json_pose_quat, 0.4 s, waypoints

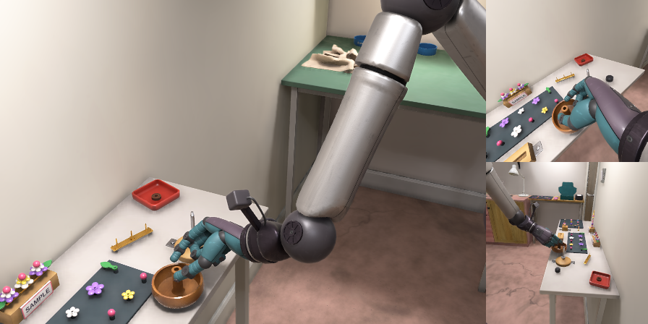R 663 80 63, 75 24 -62, 31 -95 0, 17, tips 15 24 124, 15 69 126, 6 44 74, -9 40 66, -21 39 60. Camera 507 717 640, 7 -86 -51, -100 -8 0
{"arm": {"position": [0.663, 0.080, 0.063], "rotation": [0.070, -0.888, -0.138, -0.432], "gripper": 0.017, "thumb": [0.015, 0.024, 0.124], "index": [0.015, 0.069, 0.126], "middle": [0.006, 0.044, 0.074], "ring": [-0.009, 0.040, 0.066], "little": [-0.021, 0.039, 0.060]}}

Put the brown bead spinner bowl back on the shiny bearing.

{"arm": {"position": [0.663, 0.080, 0.050], "thumb": [0.015, 0.025, 0.124], "little": [-0.022, 0.039, 0.059]}}
